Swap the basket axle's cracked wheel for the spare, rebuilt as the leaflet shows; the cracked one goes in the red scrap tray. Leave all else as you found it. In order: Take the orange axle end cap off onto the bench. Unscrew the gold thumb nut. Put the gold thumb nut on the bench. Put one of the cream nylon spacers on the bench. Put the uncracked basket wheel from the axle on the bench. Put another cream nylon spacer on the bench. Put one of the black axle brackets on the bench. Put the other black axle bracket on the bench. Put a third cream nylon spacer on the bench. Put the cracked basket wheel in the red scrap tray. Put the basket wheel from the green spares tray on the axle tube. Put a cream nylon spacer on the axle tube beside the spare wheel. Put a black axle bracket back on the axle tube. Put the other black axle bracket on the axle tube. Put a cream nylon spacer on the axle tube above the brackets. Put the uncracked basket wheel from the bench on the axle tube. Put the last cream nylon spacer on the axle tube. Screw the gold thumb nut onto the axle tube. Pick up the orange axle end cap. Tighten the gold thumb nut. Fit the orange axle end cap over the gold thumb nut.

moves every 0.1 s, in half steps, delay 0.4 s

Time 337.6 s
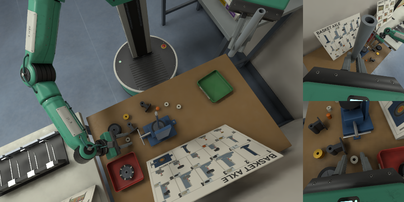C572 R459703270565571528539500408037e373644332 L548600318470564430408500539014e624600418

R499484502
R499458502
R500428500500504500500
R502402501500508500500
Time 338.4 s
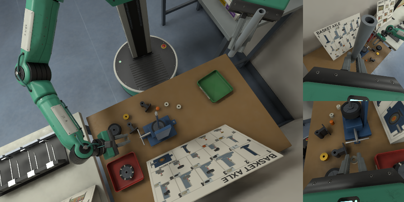C572 R459690270566571526537500407020e368640331 L548600318470564430408500539014e623600418

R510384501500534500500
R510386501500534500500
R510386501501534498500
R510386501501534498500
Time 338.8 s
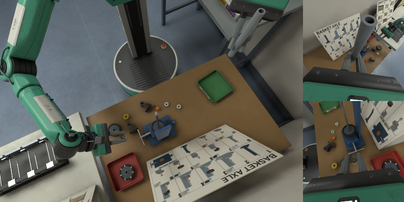C572 R461666270569571512517500402020e359632332 L547600318470564430408500539014e624600418

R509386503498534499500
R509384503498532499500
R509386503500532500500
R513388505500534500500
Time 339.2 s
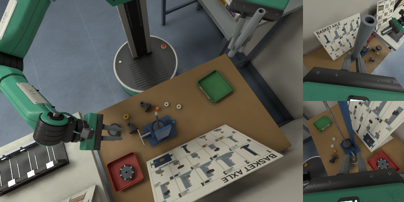C572 R463642270570571495492500400020e353623332 L547600318470564430408500539014e623600418

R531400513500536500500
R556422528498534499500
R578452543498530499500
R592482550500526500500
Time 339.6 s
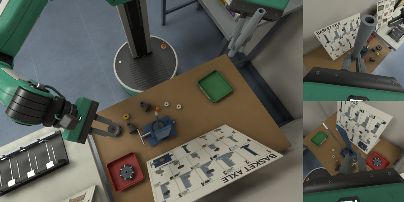C572 R465618271567571478468500405020e354614328 L547600318470564430408500539014e623600418

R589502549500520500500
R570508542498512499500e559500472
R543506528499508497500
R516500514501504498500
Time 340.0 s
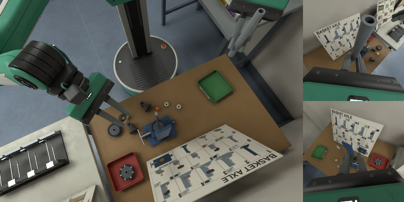C572 R480607279560571463448500414020e366610320 L548600318470564430408500539014e623600418

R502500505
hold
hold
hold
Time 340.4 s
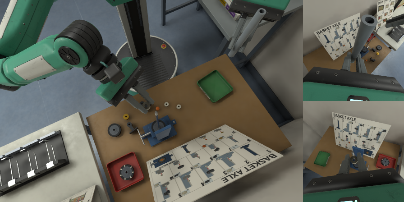C572 R490609285558570459443500418020e375610316 L548600318470564430408500539014e623600418

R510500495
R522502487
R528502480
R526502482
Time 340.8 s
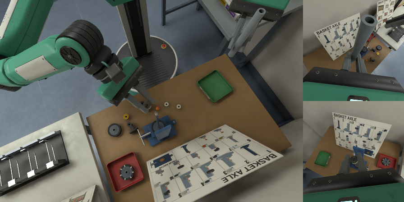C572 R491609285558571459443500418020e375610316 L548600318470564430408500539014e623600418

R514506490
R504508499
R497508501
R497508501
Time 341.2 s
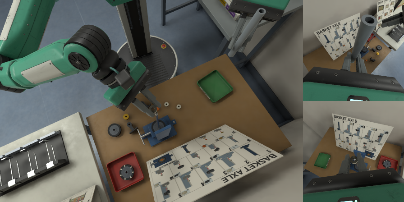C572 R496610281558571460443500418020e380610314 L548600318470564430408500539014e624600418

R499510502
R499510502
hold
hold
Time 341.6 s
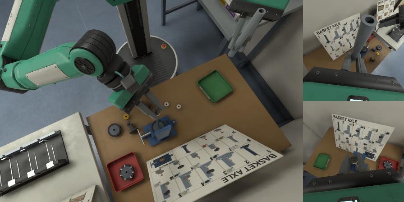C572 R497612281558570459443500418020e380612314 L548600318470564430408500539014e623600418

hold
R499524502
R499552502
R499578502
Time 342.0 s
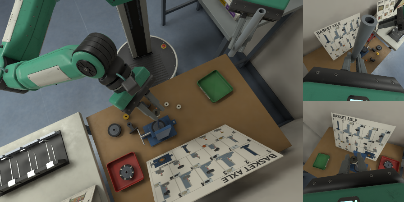C572 R497613281558571459443500418020e380612314 L548600318470564430408500539014e623600418

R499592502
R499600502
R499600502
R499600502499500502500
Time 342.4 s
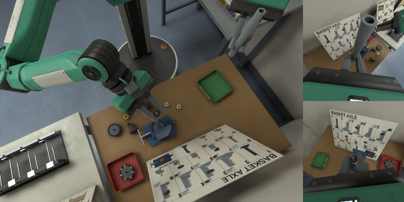C572 R497623281558571459443500418020e378617316 L548600318470564430408500539014e623600418

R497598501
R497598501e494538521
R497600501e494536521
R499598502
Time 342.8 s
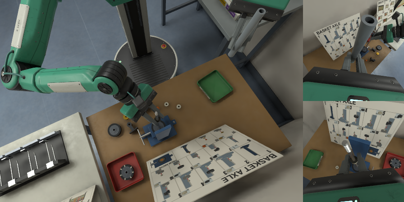C572 R497644281558571459443500418020e376628321 L548600318470564430408500539014e623600418

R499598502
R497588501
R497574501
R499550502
